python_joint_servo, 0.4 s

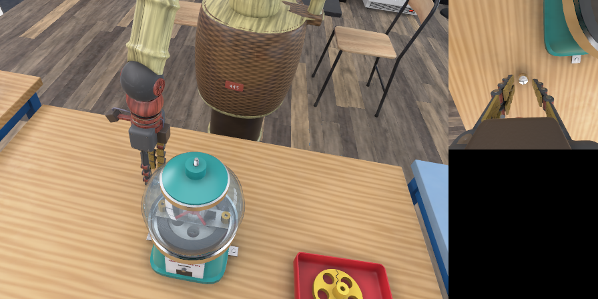R joints 12 32 41 82 1 25 -106, 585 -118 775, 1 0 -100, 100 6 1, 44. Torso joints 262. Base. Camera 1051 134 1422, -68 -11 -73, -26 96 9
arm.servo_j([0.214, 0.557, 0.707, 1.429, 0.010, 0.438, -1.854])
arm.gripper.move(0.044)
torso.move(0.262)
base.move(0.000, 0.000, 0.000)

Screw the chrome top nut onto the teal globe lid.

arm.servo_j([0.212, 0.579, 0.712, 1.415, 0.010, 0.426, -1.853])
